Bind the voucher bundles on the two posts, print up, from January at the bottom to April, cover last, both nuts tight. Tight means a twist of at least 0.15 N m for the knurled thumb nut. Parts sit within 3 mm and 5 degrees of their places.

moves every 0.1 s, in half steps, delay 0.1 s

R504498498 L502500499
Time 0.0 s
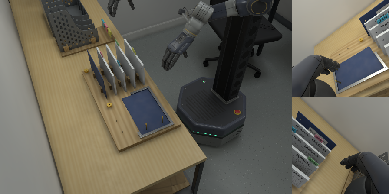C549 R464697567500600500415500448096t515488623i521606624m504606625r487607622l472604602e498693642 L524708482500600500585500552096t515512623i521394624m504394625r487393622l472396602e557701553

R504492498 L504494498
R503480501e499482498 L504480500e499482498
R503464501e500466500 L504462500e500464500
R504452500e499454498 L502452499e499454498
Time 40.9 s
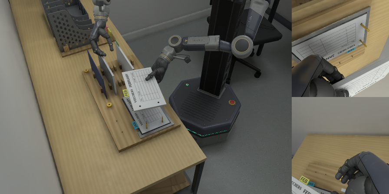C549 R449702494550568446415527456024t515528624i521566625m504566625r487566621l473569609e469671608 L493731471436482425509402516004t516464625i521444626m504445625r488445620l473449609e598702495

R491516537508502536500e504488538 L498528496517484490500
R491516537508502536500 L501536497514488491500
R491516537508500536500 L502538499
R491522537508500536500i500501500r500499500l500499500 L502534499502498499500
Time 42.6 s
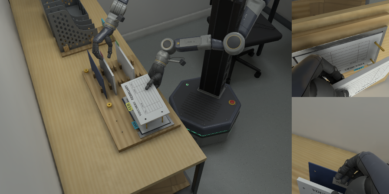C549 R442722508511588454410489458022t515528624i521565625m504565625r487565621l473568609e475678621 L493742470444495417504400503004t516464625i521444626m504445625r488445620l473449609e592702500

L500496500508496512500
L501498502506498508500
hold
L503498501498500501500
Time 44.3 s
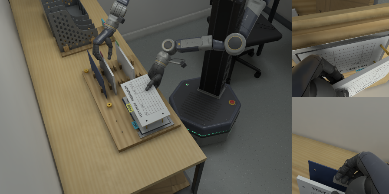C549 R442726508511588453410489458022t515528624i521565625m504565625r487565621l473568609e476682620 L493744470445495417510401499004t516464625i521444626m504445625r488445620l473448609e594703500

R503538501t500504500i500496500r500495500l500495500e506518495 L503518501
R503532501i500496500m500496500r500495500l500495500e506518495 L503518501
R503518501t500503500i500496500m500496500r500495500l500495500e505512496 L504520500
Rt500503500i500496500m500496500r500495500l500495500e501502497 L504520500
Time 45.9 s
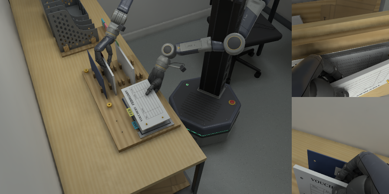C549 R442734507511588453410489458004t515536624i521555625m504554625r487554621l472553609e477685620 L494751470445508417503401488009t515466625i521442626m504442625r487443621l472445609e594703500

R505494502 L526502512525500482500i500494500m500495500r500496501l500490500
R503478501 L532502516522500485500i500496500r500497501l500490500
R503458501 L539504517519500489500r500498501l501492499
R504440500 L542506518517500490500r500499500l502495499
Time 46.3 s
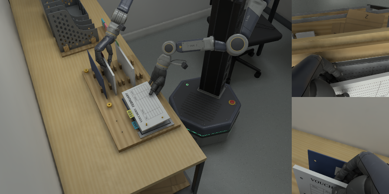C549 R442732507511588453410489458004t515536624i522555625m504554625r487554621l472553610e477684620 L499753473447530421491405471017t515469625i521437626m504437625r487437622l472434609e597703498

R504428500e482462500 L544506519517500490500i500500499r500499500
R505412497500502500500e477448498 L544504519512500492500l501499500
R506402493t501521491r500498499e476446491 L544500519506498495500l500502500
R507398490e478444490 L542500518l499503501e527510496
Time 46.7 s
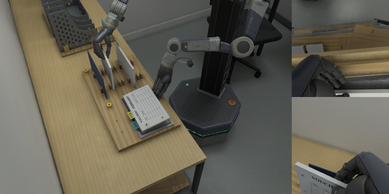C549 R442716507511588453410489458004t516536624i522555625m504554625r488552621l473551609e473674620 L509755477449541424484409461018t515470625i521437625m504437625r487436622l474431609e603706498

R507398492e480440490 L535498514502500499500r500501500l499503501
R507398492e482440491 L522500510
R507402492e485446487
R506420495e490458487
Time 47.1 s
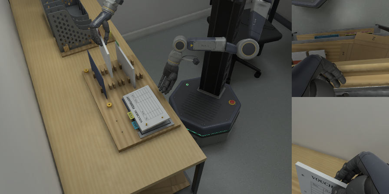C549 R443694505511588453410489458004t516536624i522555626m504554625r487552621l473551609e469661618 L514755480450543425484410460018t515470625i521437625m504437625r487437622l473434610e607708497

R503444496e493470490
R504470498e496484497
Rt500521492i498488495e498494496
hold
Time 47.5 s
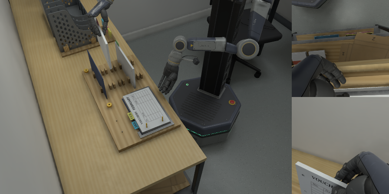C549 R444684504511588453410489458004t516536624i522555626m504554625r487552621l473551609e468657617 L514755480450543425484410460018t515470625i521437625m504437625r487437622l473434610e607708497

hold
hold
hold
R503496501
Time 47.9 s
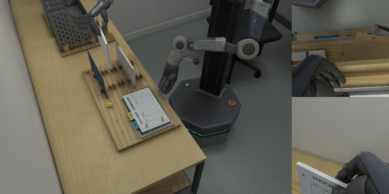C549 R444684504511588453410489458004t516536624i520555625m504554625r487552621l473551609e468657617 L514755480450543425484410460018t515470625i521437625m504437625r487437622l473434610e607708497

L504502500
hold
hold
hold
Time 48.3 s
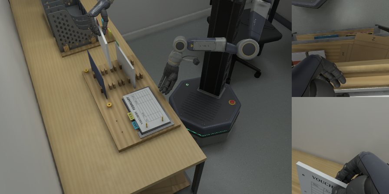C549 R444684504511588453410489458004t516536624i520555625m504554625r487552621l473551609e468657617 L514755480450543425484410460018t515470625i521437625m504437625r487437622l473434610e607708497

R506498495499500494500t499521492r501499500 L517484508498500501500
R511502486496498486500 L529470515495502503500t500503499i500496500m500496500r500496500l500497500
R519504475493498477500 L526466514486506509500t500506499i500493500m500493500r500493500l500493500
R523506469493498470500 L513468509478512515500
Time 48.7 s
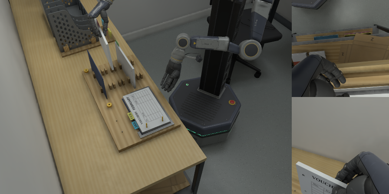C549 R446685501520585451409497458004t515536624i520555625m504554625r488553621l473551609e468659615 L518750482447538424485408465024t515472624i521434625m504433625r487433622l473431610e612710498

R524508467493498466500e495516469 L501472506475514518500
R522510468493500466500e496516467 L495478503474514519500
R524510467493500466500e497520464 L492480502472514520500
R524510467493498466500e498522468 L492480502472516520500
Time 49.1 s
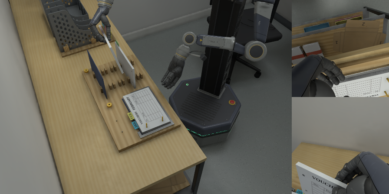C549 R451687493542574447412519457004t515536624i520555625m504554625r488553621l473551609e467663608 L517745483435514425496401485030t515476624i521430625m504430625r487430622l473427610e619712499

R524508467493498466500 L492480502472516520500
R524508467493498466500 L491480500471514518500
R526510466493498466500 L491480500473514517500
R524512467492498464500 L491480500474514519500
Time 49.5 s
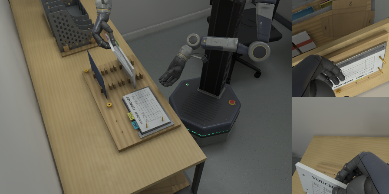C549 R457690486560558445420539454004t515536624i520555625m504554625r488553621l473551609e467669601 L514739483427490433509401506030t515476624i521430625m504430625r487430622l473427610e624714500

R524510467490500465500 L491482500474514519500
R526510466491500467500 L491482500472516520500
R526512466493498466500e508524461 L491480500471516518500
R526512466493498466500e509522463 L490480498473514517500
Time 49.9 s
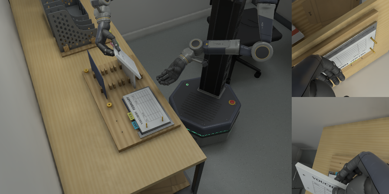C549 R462692478573536443433556450004t515536624i520555625m504554625r488553621l473551609e469676594 L511735483423466446524406524030t515476624i521430625m504430625r487430622l473427610e627714500

R526512466493500466500m500496498e512526464 L489478496474514519500
R527510468494500468500e514526465 L490478498472516520500
R521508475494498474500e512518470 L490478498471516518500
R517506483495498480500 L491480500473514517500
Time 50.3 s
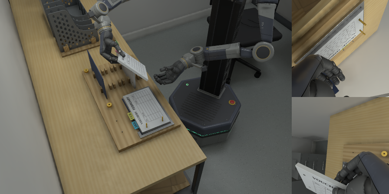C549 R468694471580515442449567447004t514536624i520555625m503554625r488553621l473551609e472681587 L508730483424446464540417539030t515476624i521430625m504430625r487430622l473427610e626712497

R510502493 L492484502478512515500
L494486501485508511500
R503496501 L499490498492504506500
L503496501
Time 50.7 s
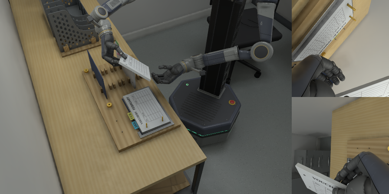C549 R468694470581511442452569446004t514536624i520555625m503554625r488553621l473551609e473682586 L506727484427437476549426546030t515476624i521430625m504430625r487430622l473427610e624710495

R503496501499500498500
Rt502522491r500498499
hold
hold
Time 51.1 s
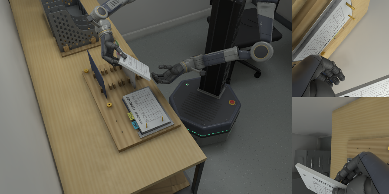C549 R468694469581511442452569446004t514536624i520555625m503554625r488553621l473551609e473682585 L506727483427437476549426546030t515476624i521430625m504430625r487430622l473427610e624710495

L496502497500502504500
L491504495501504506500
L489504494499504507500
L489502494499504507500
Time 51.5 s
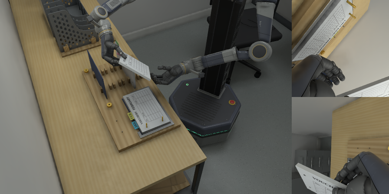C549 R468694469581511442452569446004t514536624i520555625m503554625r488553621l473551609e473682585 L504728482429434477552428545030t515476624i521430625m504430625r487430622l473427610e621709494

L484490494
L476476491501500502500
L466466489
L460458490t500497500i500503500m500504500r500505500l500503500
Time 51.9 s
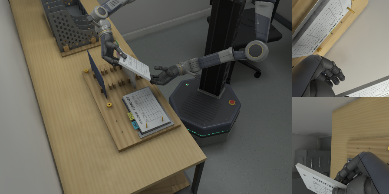C549 R468694469581511442452569446004t514536624i520555625m503554625r488553621l473551609e473682585 L499723480430432478554429545030t515476624i521430625m504430625r487430622l473427610e616707493

Ri500489496r500499500l499500500 L457454487t500496500i500504500m500505500l500504500
L459454488m500505500r500506500l500505500
L464460490t500497500i500504500m500505500r500506500l500505500
L474470492t500497500i500504500m500505500r500506500l500506500
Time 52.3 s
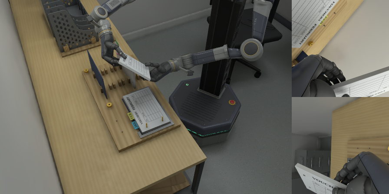C549 R468694469581511442452569446004t514536624i521555625m503554625r488554622l472552609e473682585 L489714478430432478554429545021t515472624i521434625m504436625r487437622l473433610e609703491

L487482495m500505500r500506500l500506500
Lt500497501i500504501m500505500r500506500l500506500
Rr500497499l500499500 Lt500497501i500504501m500505500r500506500l500506500
Lt500496500i500505500m500505500r500506499l500506500
